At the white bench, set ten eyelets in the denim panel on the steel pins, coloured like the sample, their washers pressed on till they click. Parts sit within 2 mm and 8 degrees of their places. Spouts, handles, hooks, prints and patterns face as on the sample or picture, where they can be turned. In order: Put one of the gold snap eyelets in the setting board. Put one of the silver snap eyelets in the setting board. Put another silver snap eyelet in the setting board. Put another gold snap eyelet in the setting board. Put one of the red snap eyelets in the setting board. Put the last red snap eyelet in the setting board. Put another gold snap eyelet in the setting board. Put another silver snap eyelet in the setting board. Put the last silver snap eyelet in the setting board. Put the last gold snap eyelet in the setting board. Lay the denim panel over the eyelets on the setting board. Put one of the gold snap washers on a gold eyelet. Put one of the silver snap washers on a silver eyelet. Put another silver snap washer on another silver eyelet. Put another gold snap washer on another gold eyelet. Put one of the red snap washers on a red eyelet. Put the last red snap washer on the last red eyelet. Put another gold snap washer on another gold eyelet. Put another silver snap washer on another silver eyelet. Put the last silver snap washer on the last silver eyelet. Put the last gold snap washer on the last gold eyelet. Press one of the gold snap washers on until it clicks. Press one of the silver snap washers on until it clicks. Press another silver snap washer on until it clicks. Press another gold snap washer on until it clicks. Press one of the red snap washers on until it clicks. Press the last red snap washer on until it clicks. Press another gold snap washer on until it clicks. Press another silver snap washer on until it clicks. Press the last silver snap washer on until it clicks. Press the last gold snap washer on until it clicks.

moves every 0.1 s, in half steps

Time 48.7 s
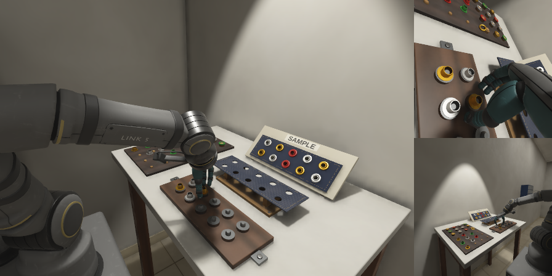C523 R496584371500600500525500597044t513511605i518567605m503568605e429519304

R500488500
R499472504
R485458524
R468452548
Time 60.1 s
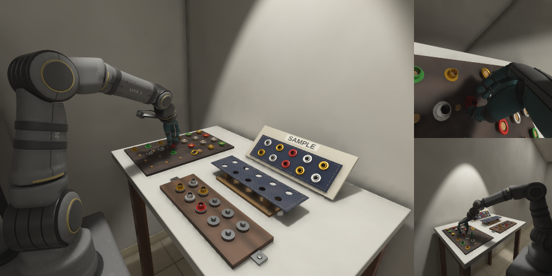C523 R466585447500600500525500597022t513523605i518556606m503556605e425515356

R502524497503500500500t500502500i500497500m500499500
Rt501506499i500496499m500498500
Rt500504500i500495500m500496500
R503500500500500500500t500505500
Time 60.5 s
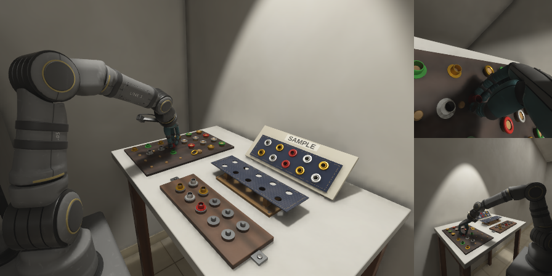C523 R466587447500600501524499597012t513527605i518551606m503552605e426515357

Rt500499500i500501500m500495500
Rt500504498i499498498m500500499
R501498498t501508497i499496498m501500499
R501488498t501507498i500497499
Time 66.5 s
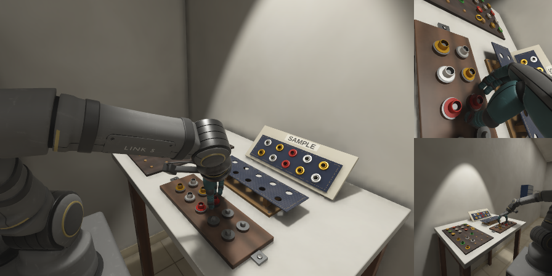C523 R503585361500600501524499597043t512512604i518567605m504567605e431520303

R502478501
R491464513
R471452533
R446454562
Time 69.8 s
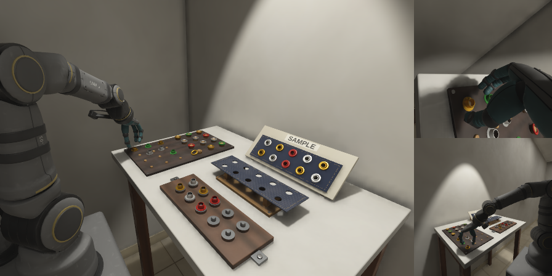C523 R432582439500600500525500597043t512512604i518567605m504567605e422511338

hold
hold
R504512501t500505500i500495500m500495500
R504524501t500511500i500489500m500489500
R504530501501498498500t500512500i500488500m500488500
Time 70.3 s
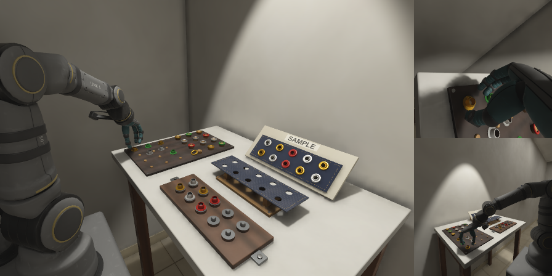C523 R433583439500600500525500597034t512516604i518562605m504562605e422511339

R503526500t500511500i500488500m500488500
R503516500t500510500i500490500m500490500
R503508500500500500500t500502500i500498500m500499500
Ri500498500m500499500
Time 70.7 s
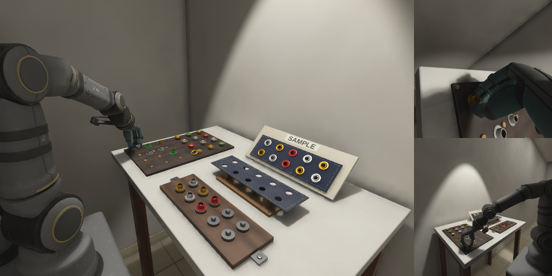C523 R433587439500600500524500597012t512527605i518551606m504551605e423511340

Rt501502499i500497499m500499499
Rt501507498i500494498m500496499
hold
R501492498
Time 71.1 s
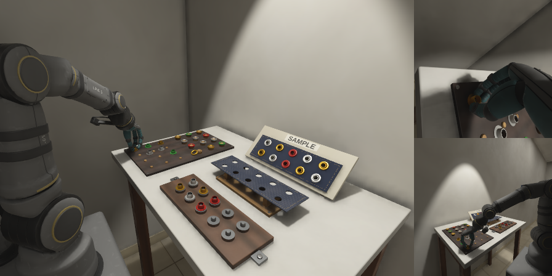C523 R433587439500600500524500597011t513527604i518550605m504550605e423511340

R501482498i499496499
R505462494
R513448485
R532442459t500503499i500496499m500501500
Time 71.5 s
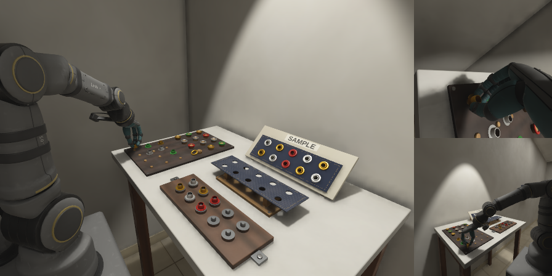C523 R433583438500600500524500597009t512528604i518551605m504548604e422511338

R556446429t500502500e492502425
R573460405e494506409
R584476390
R587490385t501504499m500499500
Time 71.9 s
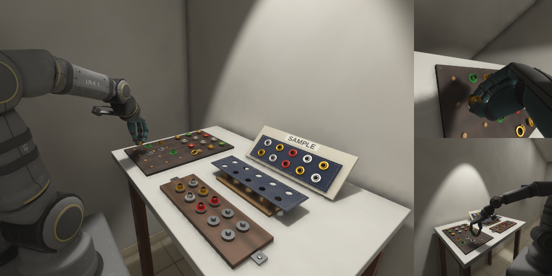C523 R443575425500600501524499597011t512527604i518550605m504549604e421512325

R590498382
R590500382t501505499
R590500382t501506499i499495499m500499500
R590500382
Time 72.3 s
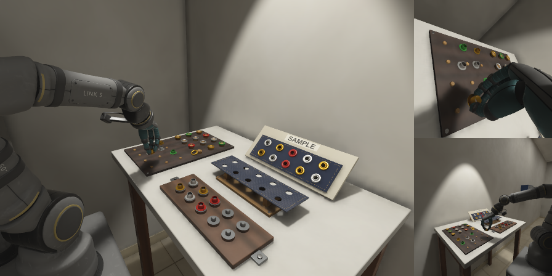C523 R457575406500600501524499597010t512527604i518550606m504548605e420516311

R590500382t501507498i499494498m500499500
R590500382i500493498m500498500
R590502382
R591502381
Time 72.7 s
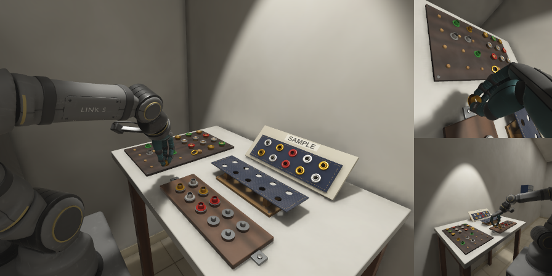C523 R471575388500600501524499597009t512528604i518550606m503547605e418520302

R591500381e504520471
R591500381e510516475
R592500382e517512480
R592502382e522508486
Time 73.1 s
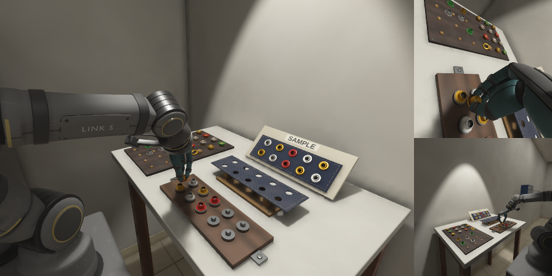C523 R485575369500600501524499597008t512528604i518549606m503547605e419523297

R592504382e527508490
R584512390e531508491
R573520405
R552528434
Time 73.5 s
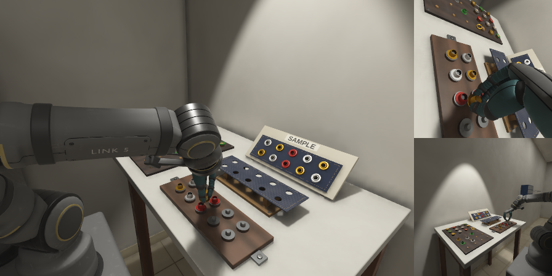C523 R499576351500600501524499597008t512528604i518549606m503547605e424525295

R531532461
R514524483
Rt502505499i499495498
R503504500
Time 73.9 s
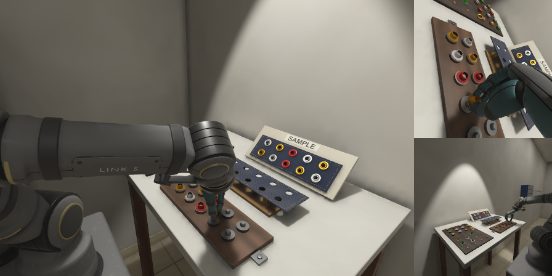C523 R503581346500600501524499597008t512528604i518549606m503547605e426526294

hold
hold
hold
hold
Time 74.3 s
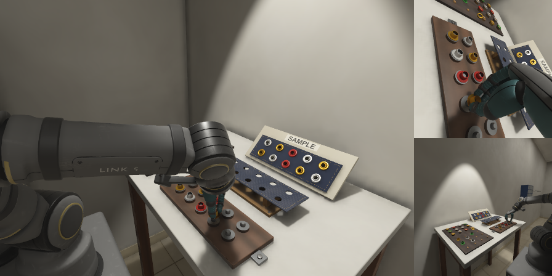C523 R503581346500600500524500597009t513527605i518549605m503547605e426526294

R499500502
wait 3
R502502501
R502506501
R502510501
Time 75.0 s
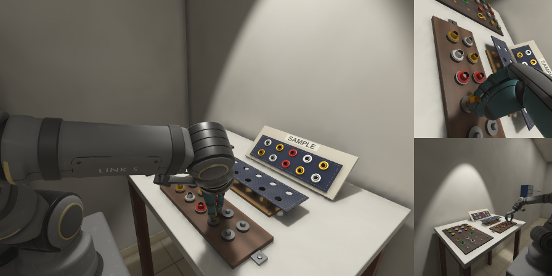C523 R503581346500600500524500597009t513527605i518549605m503547605e426526294

R502512501
R502516501t500506499
R502516501
R500512500
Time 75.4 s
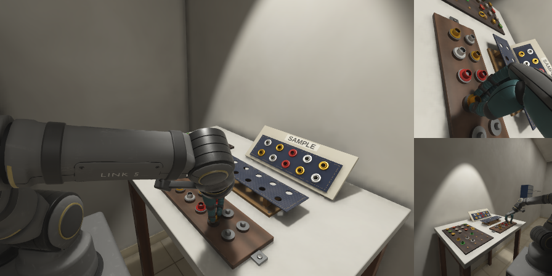C523 R503583346500600500524500597009t513527605i518549605m503547605e427526294

hold
hold
R502502501
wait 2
Rt500503499i500498500
Rt500501500i500501500
Rt500499500m500501500
Rt500498500i500502500m500502500
Rt500498500i500502500m500503500
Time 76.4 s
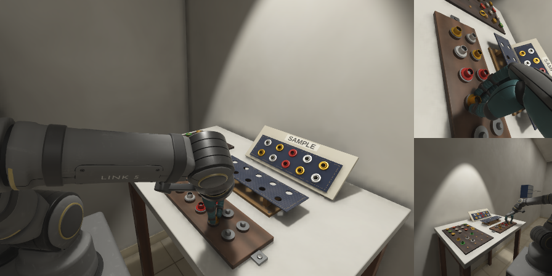C523 R503584346500600500524500597013t512525605i518552606m504548604e427526294

Rt500497500i500503500m500504501
Rt500492500i500508500m500512501
Rt501486499i500513500m500520500
Ri500513499m500523499
Rt500493500i500508500m500511500
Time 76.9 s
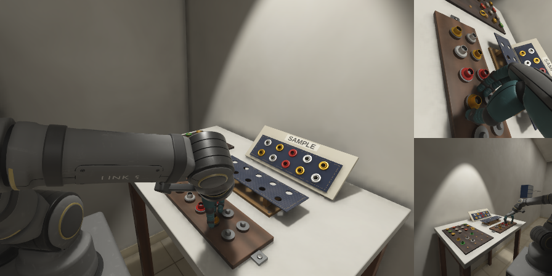C523 R503584346500600500524500597039t513514605i518563605m503566605e427526294

Rt500498500i500504500m500502501
Rm500497501
hold
hold
R502492501
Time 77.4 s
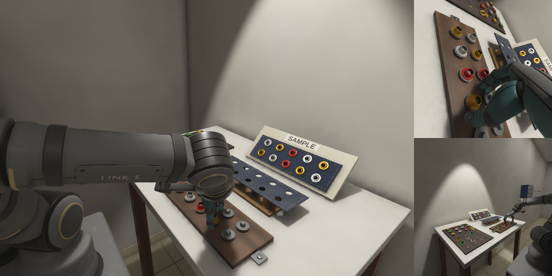C523 R503584346500600500524500597044t513511605i518567605m503567605e427526294

R502478501
R494464515500498500500
R481454540500494500500
R466456574500488500500
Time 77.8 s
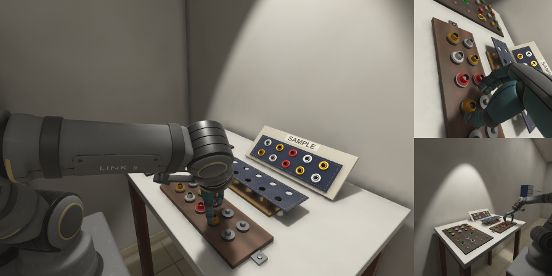C523 R502580348500600500523500597044t513511605i518567605m503567605e426525295

R451466603500482500500
R441480623499478502500
R437492632499476502500
R435498635500474500500
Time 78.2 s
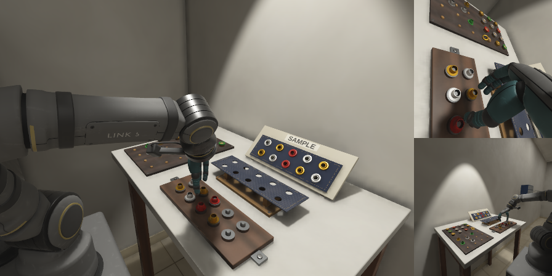C523 R493575366500600499512501599044t513511605i518567605m503567605e427522299

R435500635502474501500
R435500635502474501500
R436500634502476501500e540478554
R436500634502476501500
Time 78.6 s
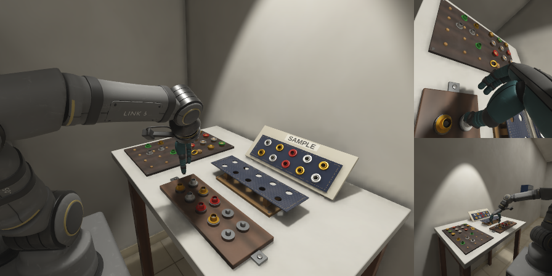C523 R483575388500600499498501600044t513511605i518567605m503567605e432518306

R436500634502476501500
R435500635502474501500
R435500635503474500500
R439502629501476498500
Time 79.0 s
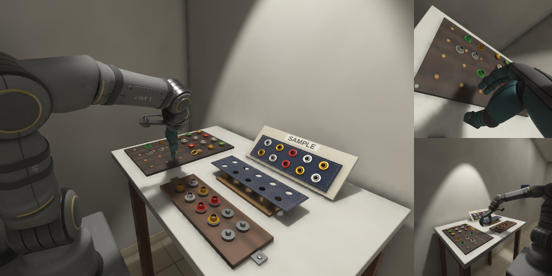C523 R472575409499600499484501599044t513511605i518567605m503567605e437514320

R445502618500478500500
R449500609500480500500
R450502607503480500500e397504660
R449508611504480498500e402524656
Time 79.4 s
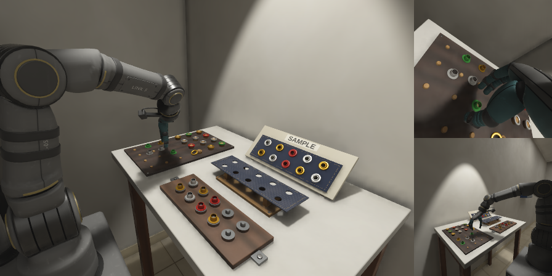C523 R463576428499600498472502596044t513511605i518567605m503567605e427512343

R459528591503482500500e436532624
R472544563502488501500e466528584
R487540532
hold
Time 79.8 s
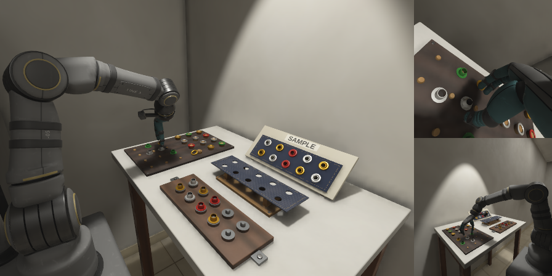C523 R457581440500600499465501594044t513511605i518567605m503567605e418516360

hold
hold
hold
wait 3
R502498497
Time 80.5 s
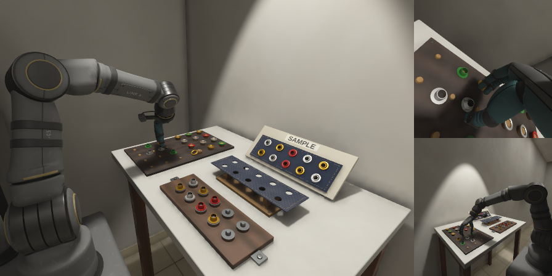C523 R457582441500600499465500594044t513511605i518567605m503567605e418516361

hold
hold
hold
R501512498t500502500i500498500m500498500
R502524497t500507500i500493500m500492500
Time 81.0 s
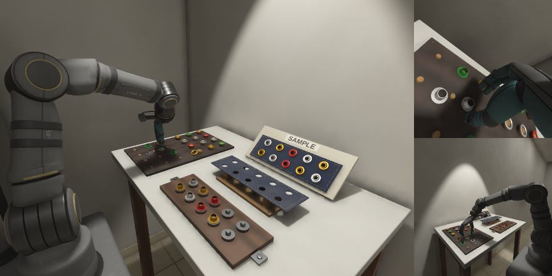C523 R457582440500600500465500594043t513512605i518567605m504567605e418516361

R502530497t500512500i500488500m500488500
R501526498503498500500t500512500i500487500m500488500
R501516498t500511500i500487500m500488500
R503508500t500509500i500494500m500494500
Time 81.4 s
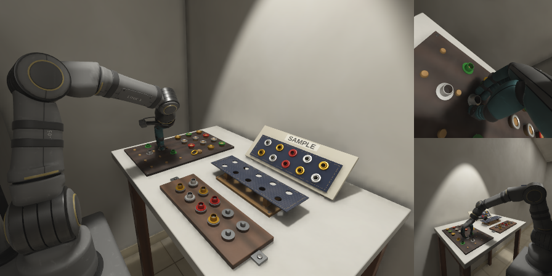C523 R457587440500600500464500593017t513524605i518553606m504553606e419517362

R503502500500500500500t500504500i500495500m500495500
Rt500501499i500497499m500499499
Rt500505498i500494498m500497498
Rt501507498
